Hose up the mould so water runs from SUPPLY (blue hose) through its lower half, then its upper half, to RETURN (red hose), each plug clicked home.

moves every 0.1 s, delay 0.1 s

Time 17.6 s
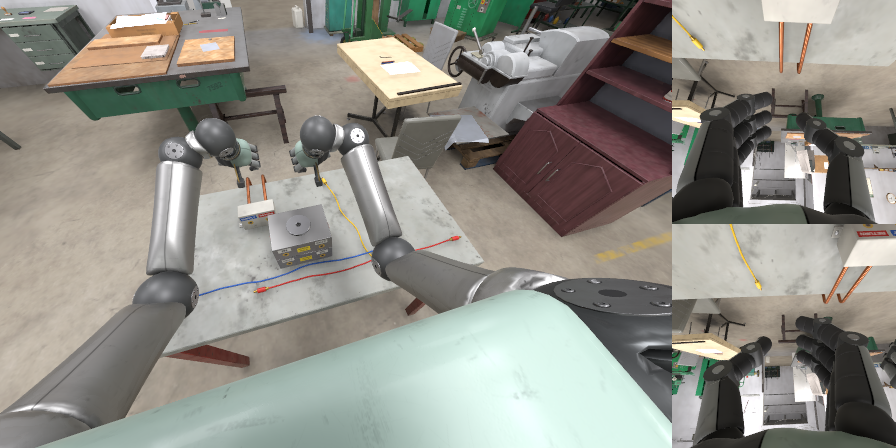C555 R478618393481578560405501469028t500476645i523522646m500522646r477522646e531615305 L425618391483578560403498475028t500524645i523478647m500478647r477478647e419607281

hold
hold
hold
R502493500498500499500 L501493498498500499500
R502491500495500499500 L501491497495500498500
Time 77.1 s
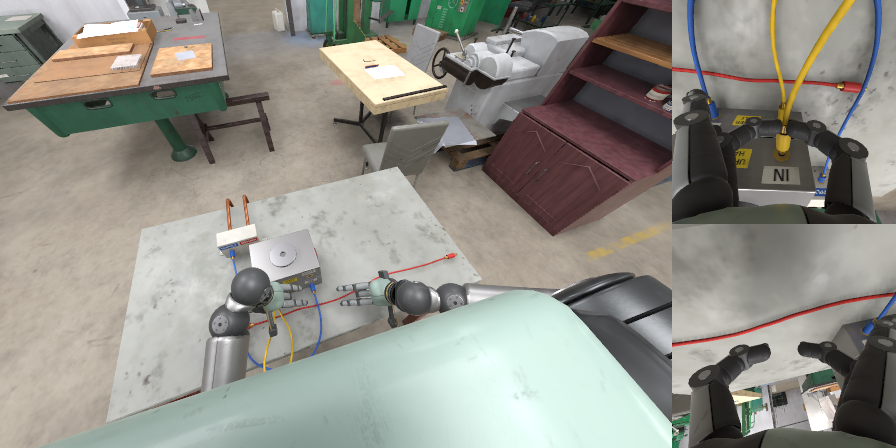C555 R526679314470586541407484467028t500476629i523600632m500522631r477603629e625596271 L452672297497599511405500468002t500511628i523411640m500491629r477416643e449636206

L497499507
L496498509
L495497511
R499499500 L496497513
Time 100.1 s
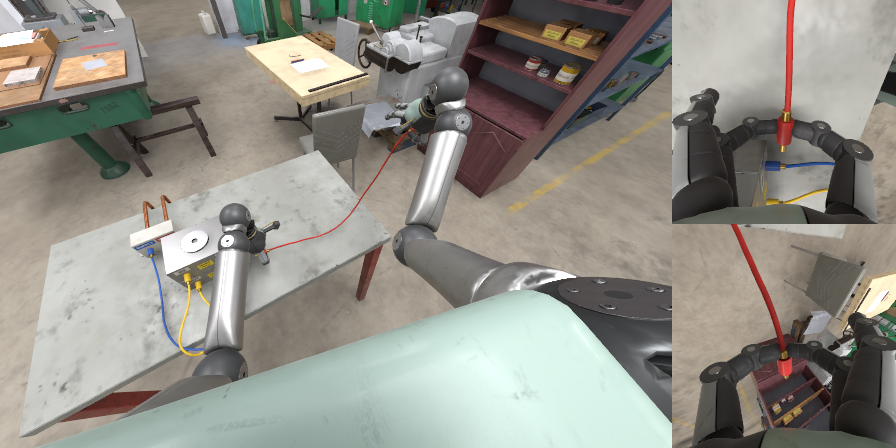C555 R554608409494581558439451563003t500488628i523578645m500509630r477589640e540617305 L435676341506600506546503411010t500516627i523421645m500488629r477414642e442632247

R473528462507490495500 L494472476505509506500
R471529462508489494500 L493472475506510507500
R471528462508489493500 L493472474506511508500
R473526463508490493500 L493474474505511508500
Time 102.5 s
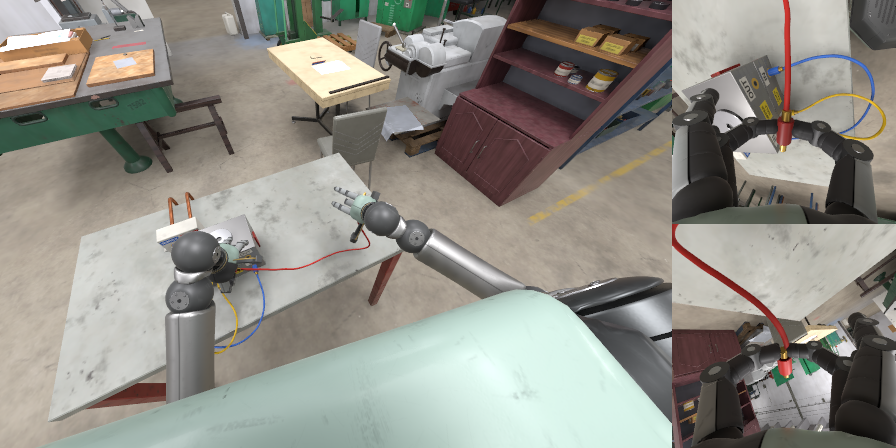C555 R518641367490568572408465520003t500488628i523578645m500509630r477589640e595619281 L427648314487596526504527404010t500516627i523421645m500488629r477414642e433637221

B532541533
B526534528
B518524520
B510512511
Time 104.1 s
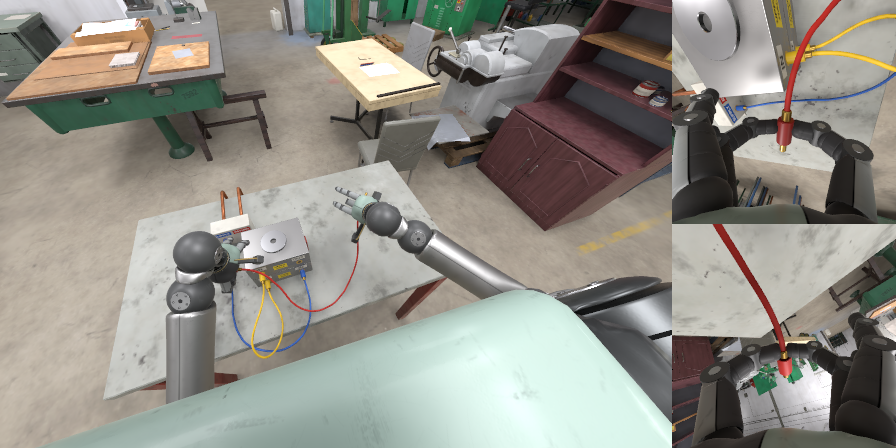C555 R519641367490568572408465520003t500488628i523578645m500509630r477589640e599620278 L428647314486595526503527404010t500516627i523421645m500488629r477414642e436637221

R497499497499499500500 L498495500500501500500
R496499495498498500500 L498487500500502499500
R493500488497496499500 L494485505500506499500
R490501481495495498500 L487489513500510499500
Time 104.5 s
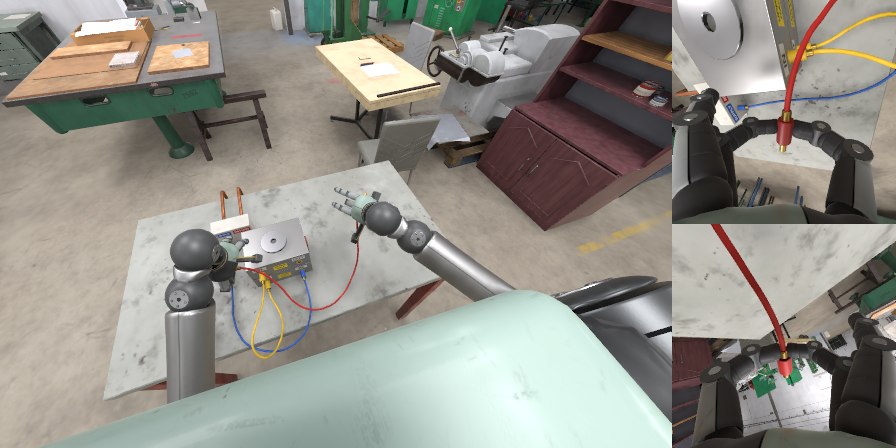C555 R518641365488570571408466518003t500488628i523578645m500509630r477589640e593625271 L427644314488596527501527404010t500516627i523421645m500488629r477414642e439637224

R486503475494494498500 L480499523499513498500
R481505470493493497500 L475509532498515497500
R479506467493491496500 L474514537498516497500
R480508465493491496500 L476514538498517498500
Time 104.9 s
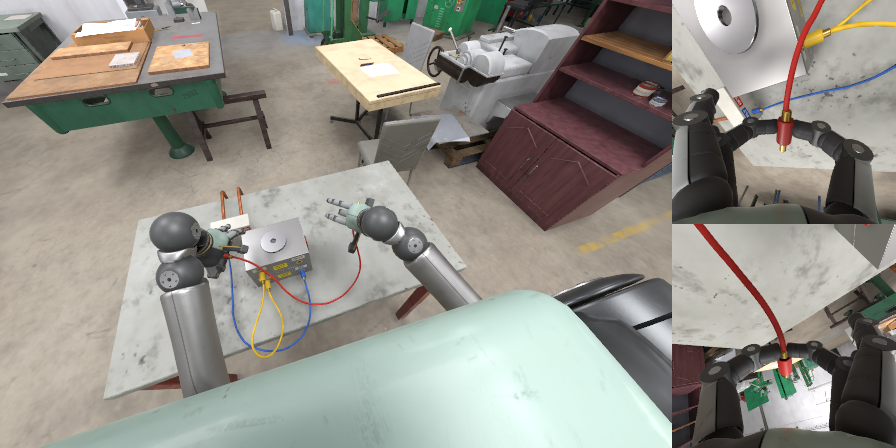C555 R512643356485576563406470513003t500488628i523578645m500509630r477589640e582632263 L420645324496596527485526405010t500516627i523421645m500488629r477413642e444636236

R481509463492491495500 L479511538498517498500
R481511464491490495500 L480508539498517498500
R481513466491490495500 L481507539498516497500
R480515466491490494500 L480509540498516497500
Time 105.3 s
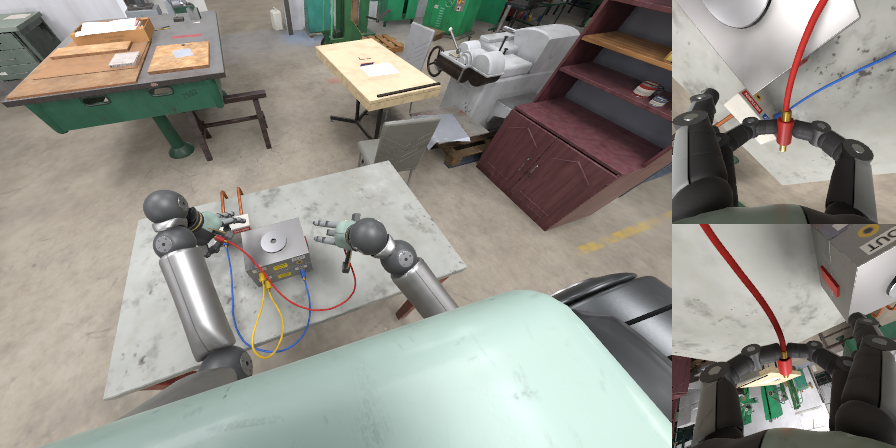C555 R504647340482584551403478502003t500488628i523578645m500509630r477589640e572635253 L411650341507597523462524410010t500516627i523421645m500488629r477413642e444630254

R478515468491490493500 L483509533497517497500
R476515469491490493500 L487508522497516496500
R475515471492490494500 L493506511497516496500
R473516471492490494500 L497503505497516496500
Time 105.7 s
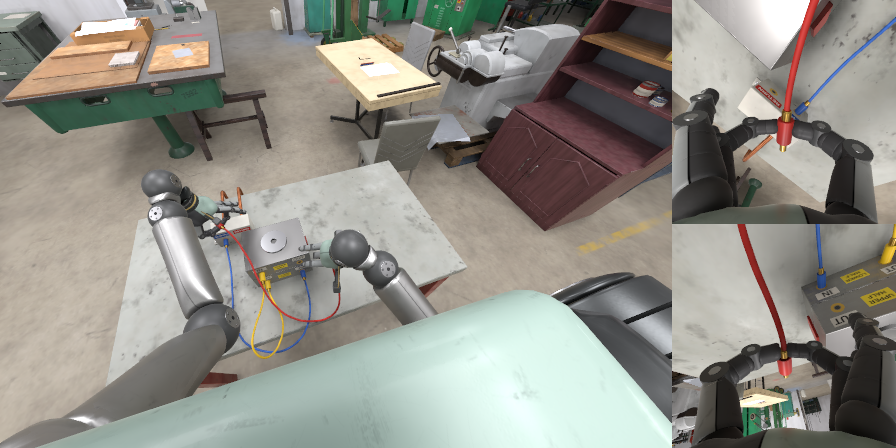C555 R493655324484592535401488488003t500488628i523578645m500509630r477589640e563637249 L404655355519597514440523423010t500516627i523421645m500488629r477413642e436618273

R473517473492490494500 L499503502497516497500
R473518475492490493500 L501506502497516497500
R476518482493492494500 L503510502496515497500
R479519488495493494500 L505514503496514498500
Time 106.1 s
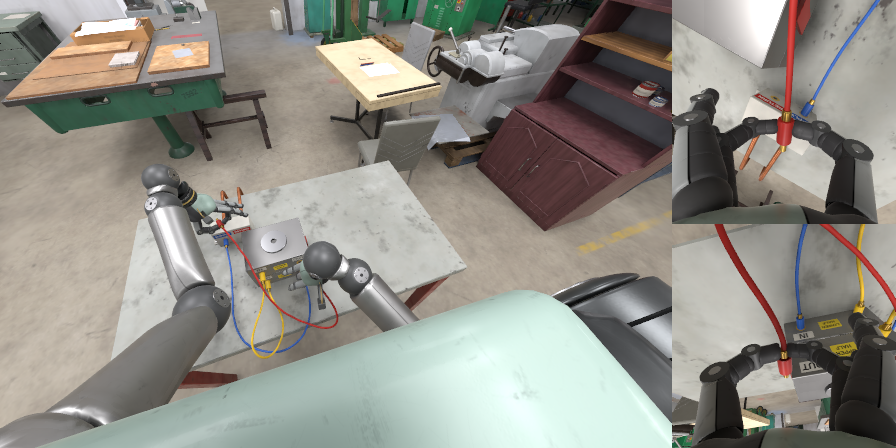C555 R483662315489597523403494476003t500488628i523578645m500509630r477589640e556637251 L404657357526596504426523437010t500516627i523421645m500488629r477413642e433614278

R484518495496494496500 L508518503497511499500
R489516501497496497500 L511520503499508499500
R494511504498497498500 L510516503500505500500
R498507504 L507511501
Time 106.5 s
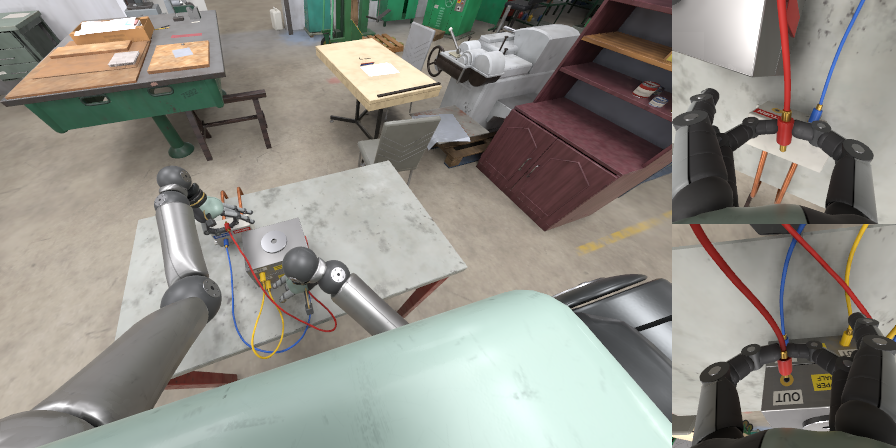C555 R475671312494599516405500468003t500488628i523578645m500509630r477589640e550637254 L407665358529596495417522450010t500516627i523421645m500488629r477413642e429611280

R499504502 L504506500500501500500
hold
hold
hold
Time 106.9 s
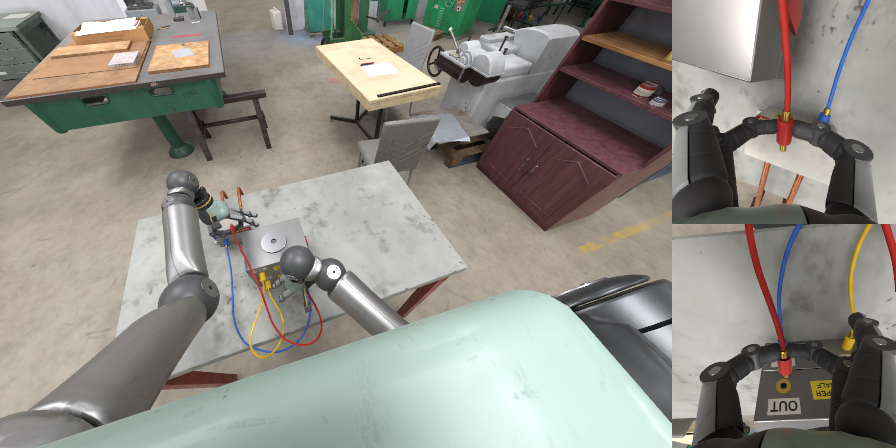C555 R474673313495599515406500466003t500488628i523578645m500509630r477589640e548637255 L409669359528596494415522452010t500516627i523421645m500488629r477413642e428610281

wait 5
R502500500
hold
hold
R501500500
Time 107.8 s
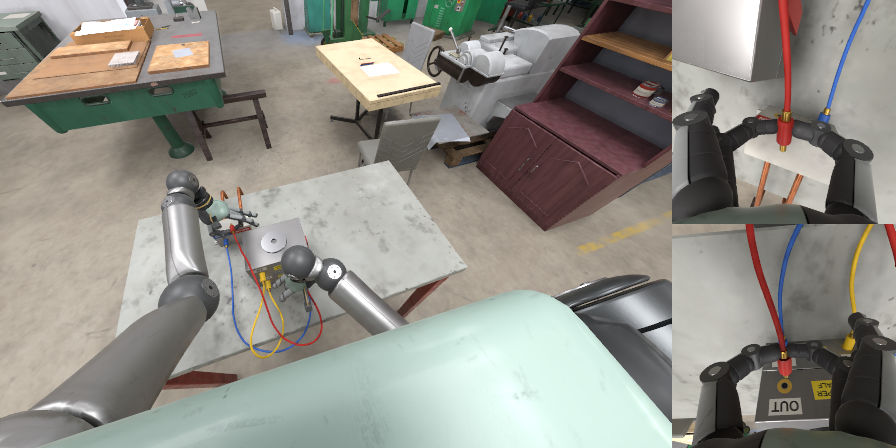C555 R475673313495599515406500466003t500488628i523578645m500509630r477589640e549637255 L409669359528596494415522452010t500516627i523421645m500488629r477413642e428610281

R501500504
R501499509501500500500
R500499512
R499499512
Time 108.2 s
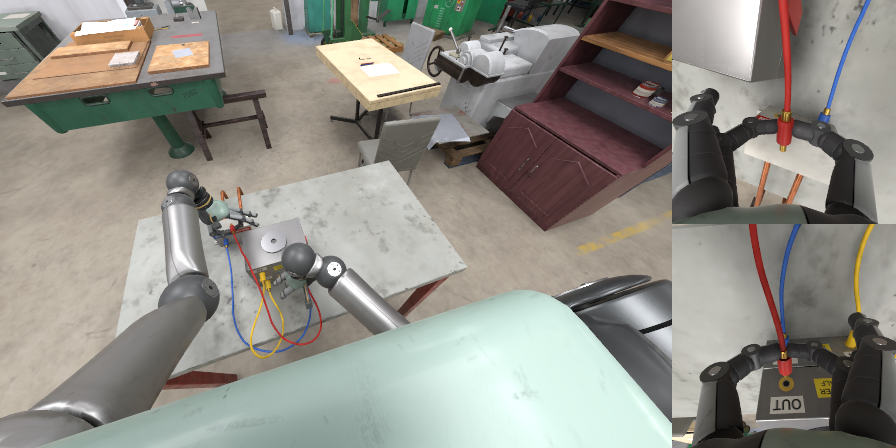C555 R475673316495599516406500466003t500488628i523578645m500509630r477589640e548637256 L409669359528596494415522452010t500516627i523421645m500488629r477413642e428610281

R498499508501500501500
R498499505
R499499505
R498499506
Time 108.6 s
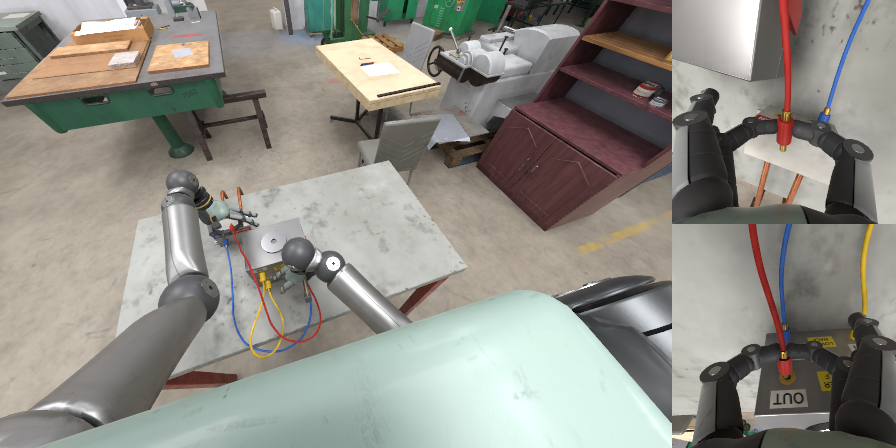C555 R474673320494598516406500466003t500488628i523578645m500509630r477589640e547637258 L409669359528596494415522452010t500516627i523421645m500488629r477413642e428610281

R498499507
R497498510
R496497513
R495497513
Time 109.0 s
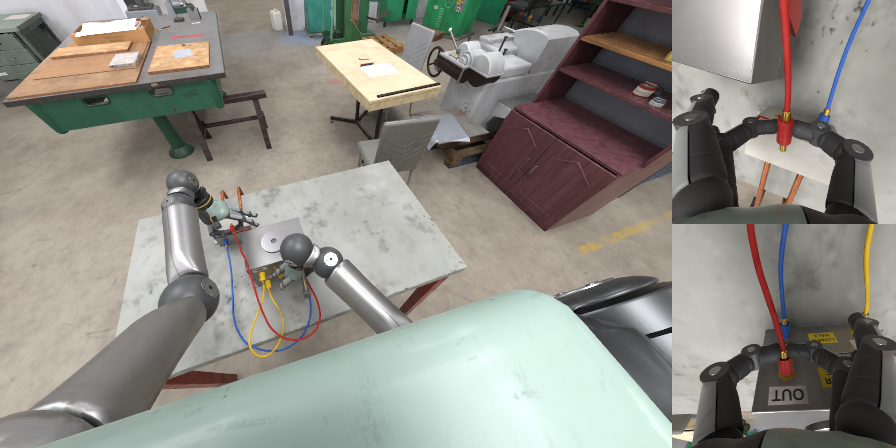C555 R473674323495599516406500466003t500488628i523578645m500509630r477589640e544637261 L408668360528596494415522452010t500516627i523421645m500488629r477413642e428610281

R494496513
hold
R496497510
R500499503
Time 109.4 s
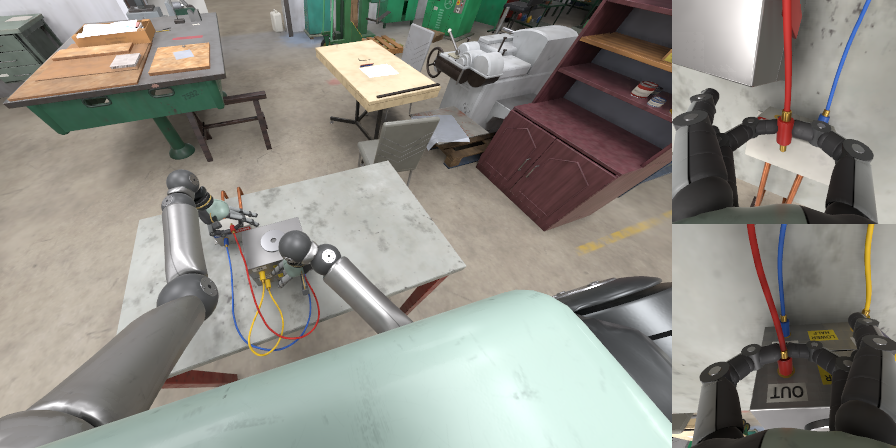C555 R472673325495599516406500466003t500489628i523578645m500509630r477589640e543636263 L408668360528596494415522452010t500516627i523421645m500488629r477413642e427610283

R501499500
R502500498
R502500498
hold
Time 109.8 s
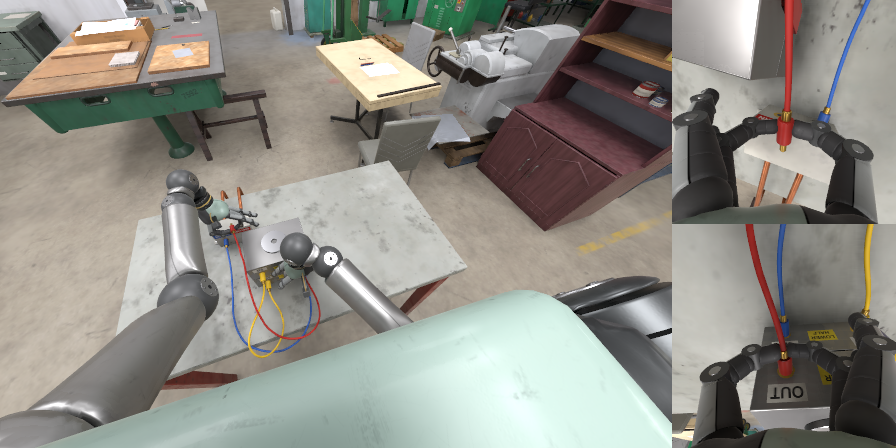C555 R472673323494598517406500466003t500489628i523578645m500509630r477589640e545637261 L408669359528596494415522452010t500516627i523421645m500488629r477413642e428610281

hold
R502500499t500514491i500502499m500476482r500501499 L506500496499498500500
R502500500t500504496i500511495m500489491r500504497 L511503494499497499500
Rt500492502i500519490m500506499r500511491 L513507494
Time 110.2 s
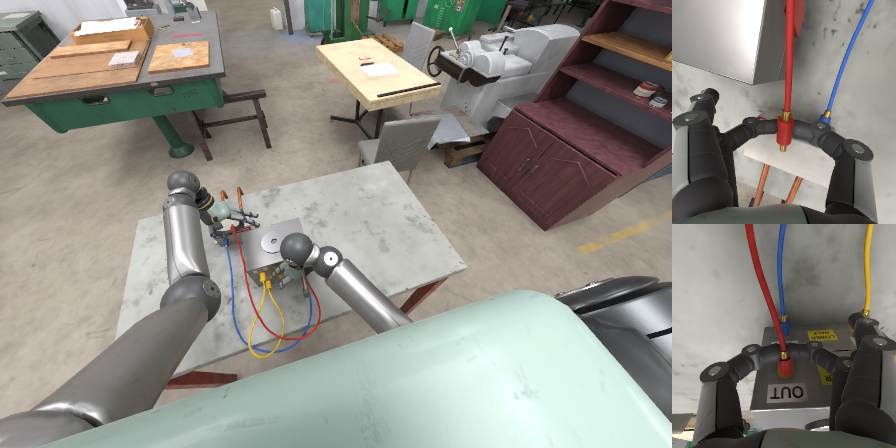C555 R473673323494598517406500466003t500488628i523579644m500509630r477588641e545637260 L410669358529596494416522450010t500516627i523421645m500488629r477413642e429611280

Rt500488501i500518489m500513500 L512509496500499500500
Rt500487502i500515489m500514501r500511491 L510513498
R501498499t500491501i500509492 L508516500
R501491496501500500500t500496500m500504501r500506495 L506518500
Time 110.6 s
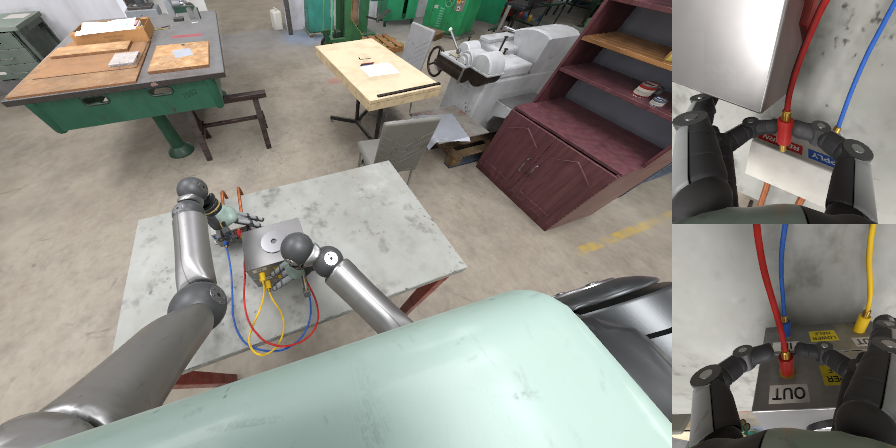C555 R473674323494598516406500466025t500478629i523599633m500521630r477595636e545637260 L414675357529595494417522449010t500516627i523421645m500488629r477413642e432613278

R502483494503500501500r500505496 L504517500
R507479494504501502500m500499500 L503516499
R514480497504502501500 L502514500
R524484506504503501500r500504496 L501511500
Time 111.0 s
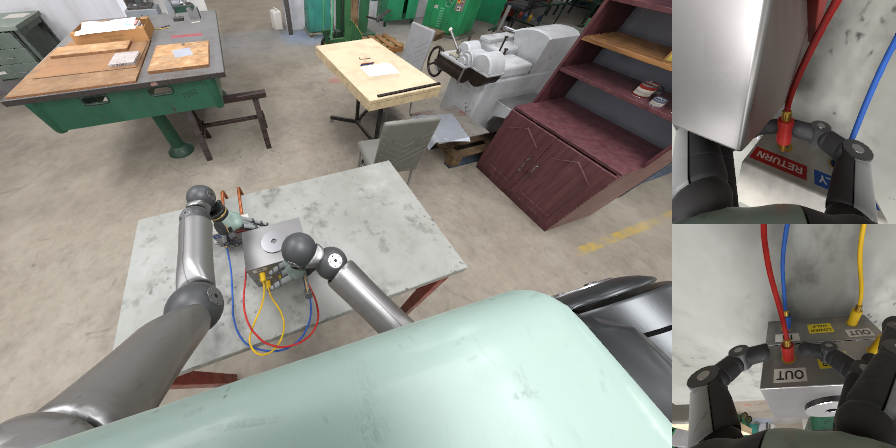C555 R476665322493597522405500468029t500476629i523602629m500523631r477599633e548637259 L416683358529595494417522449010t500516627i523421645m500488629r477413642e430613278

R533487515504504501500r500504496 L501508500
R539489520504504501500 L502504499
R543489522505505501500 L501502499
R543489521506505501500
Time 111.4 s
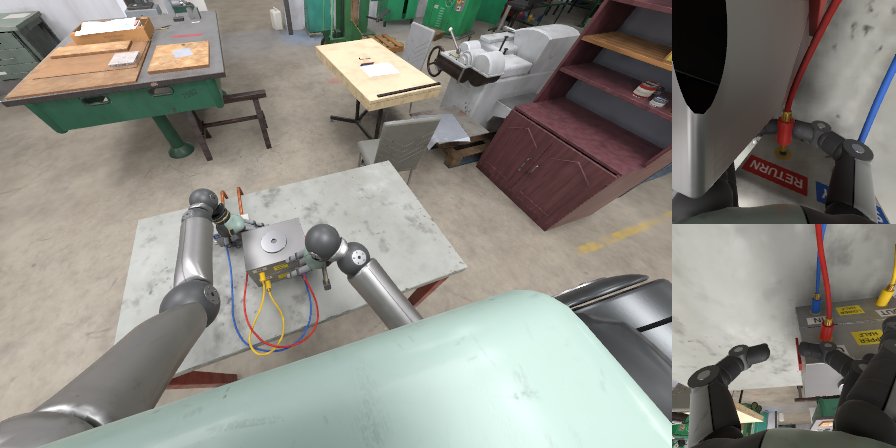C555 R489661329492596527404500473029t500476629i523602629m500522631r477599633e553637256 L416686358529595494417522449010t500516627i523421645m500488629r477413641e428612279

R544488522506505501500
R543488522505506501500
R542488522505506501500
R538489520505505501500
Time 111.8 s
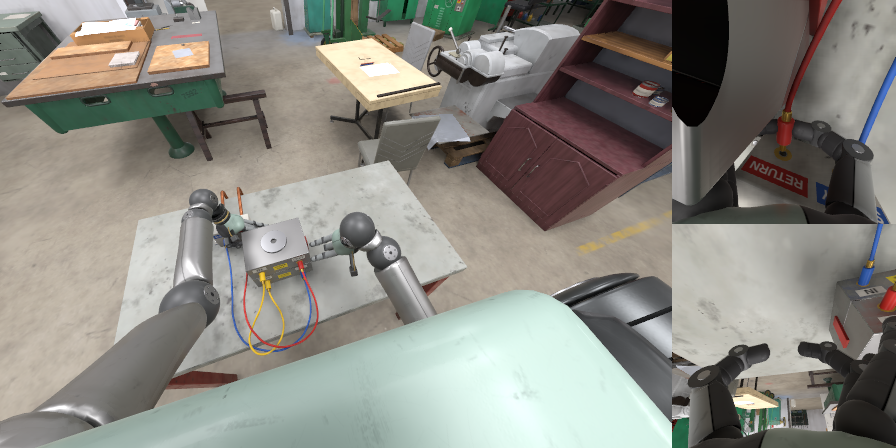C555 R510655340493593536402500482029t500476629i523602629m500522631r477599633e558637250 L416686358529595494417522449010t500516627i523421645m500488629r477413641e428612279

R535490517505504501500
R526493512504503501500
R517495508502502500500
R508497504501502499500
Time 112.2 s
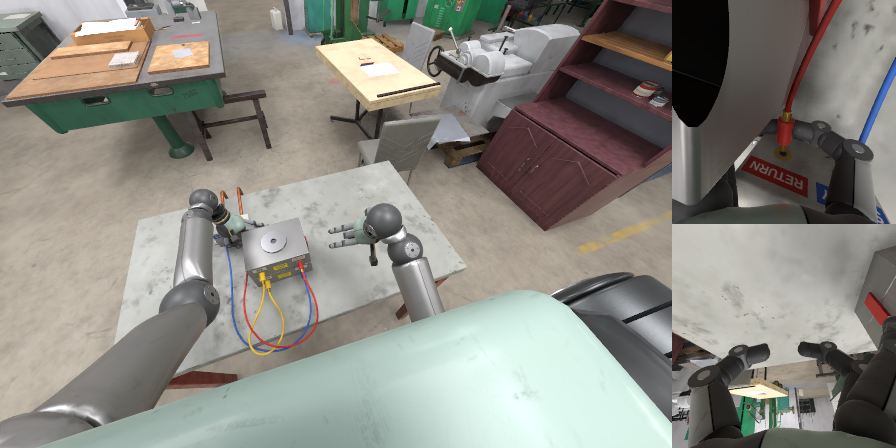C555 R521652346493591541401499486029t500476629i523602629m500522631r477599633e556637247 L416686358529595494417522449010t500516627i523421645m500488629r477413641e428612279

hold
hold
R501499499
hold
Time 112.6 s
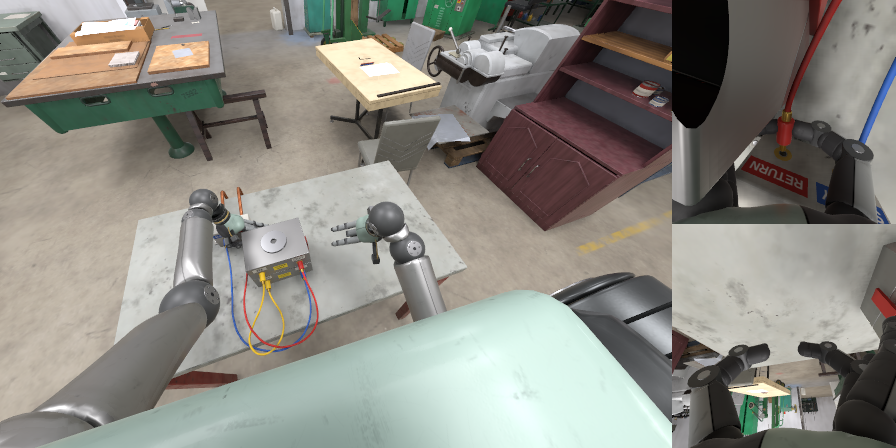C555 R523652347494591541401500487029t500476629i523602629m500522631r477599633e557637248 L416686358529595494417522449010t500516627i523421645m500488629r477412641e428612279

hold
L500500499502500501500
L499500500503501502500
L498500500503502502500
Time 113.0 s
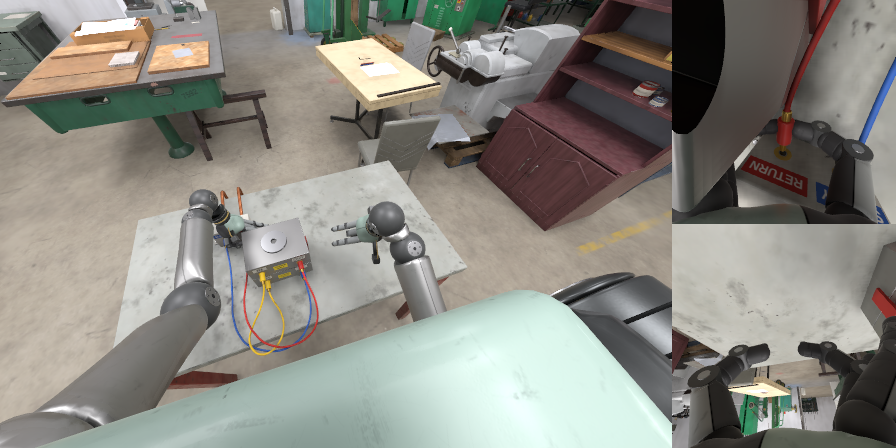C555 R523652347494591541401500487029t500476629i523602629m500522631r477599633e557637248 L415686358528596496416522450010t500516627i523421645m500488629r477412641e428613278

L498500500503503501500
L498500501503503501500
L498500501503503501500
L497500501503504501500
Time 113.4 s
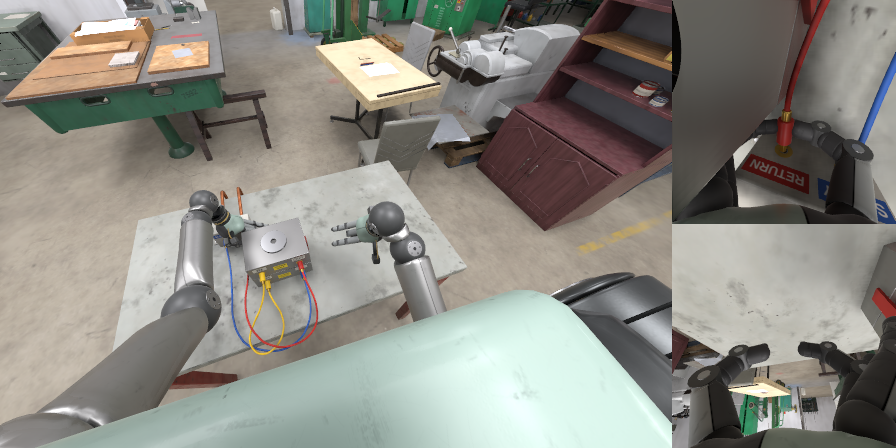C555 R523652347494591541401500487029t500476629i523602629m500522631r477599633e557637248 L414687359526597499413523455010t500516627i523421645m500488629r477412641e428614277

L497499502503504501500
L497499504504504501500
L497499505504503501500
L498499504503502501500
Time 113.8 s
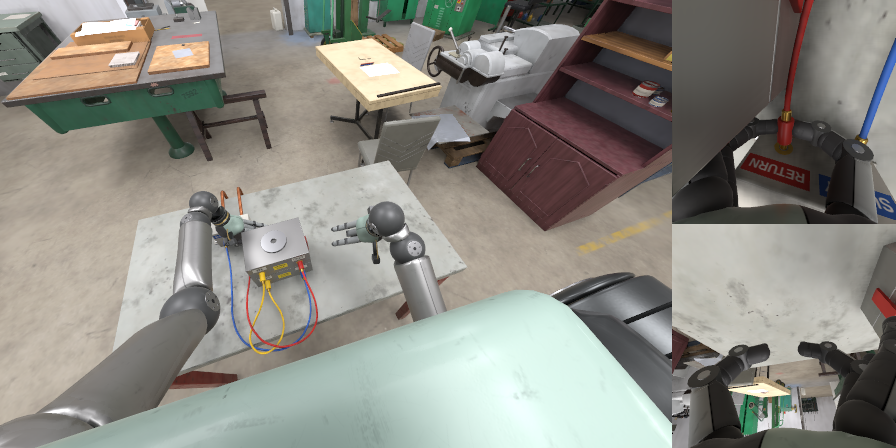C555 R523652347494591542401500487029t500476629i523602629m500522631r477599633e557637248 L413687360524597502411523462010t500516628i523421645m500489629r477412641e428615276

L498498503
hold
hold
L498497505
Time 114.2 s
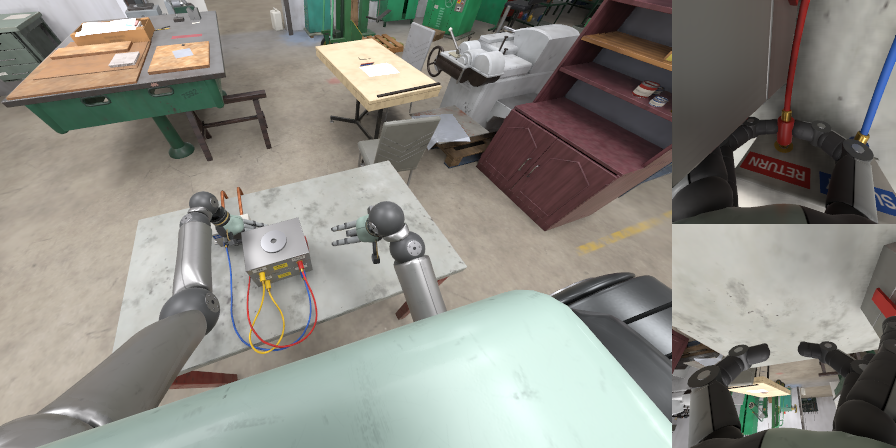C555 R523652347494591541401500487029t500476629i523602629m500522631r477599633e557637248 L413687361524597503410523463010t500516628i523421645m500489629r477412641e428615276

L496496509501500500500
L494495513502501501500
L493494516
L493493516502500500500
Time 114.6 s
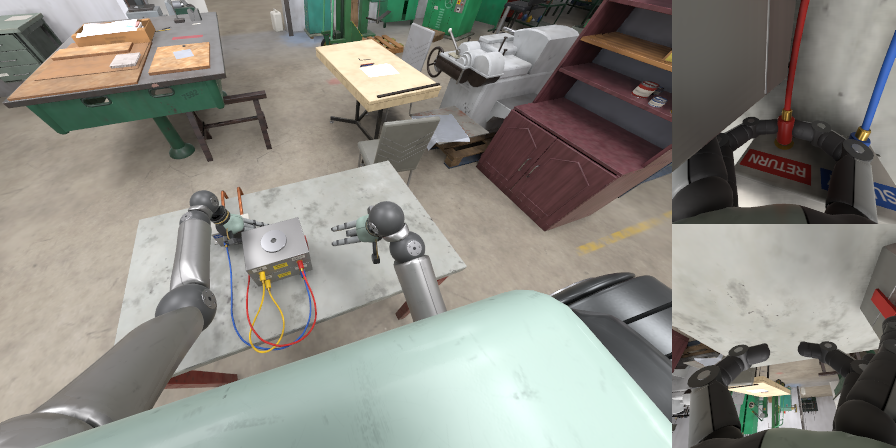C555 R523652348494591542401500487029t500476629i523602629m500522631r477599633e556637249 L412687364523597503409523464010t500516628i523421645m500489629r477412641e425612280

L495494513
L497496508
L499498503502500500500
L500499499
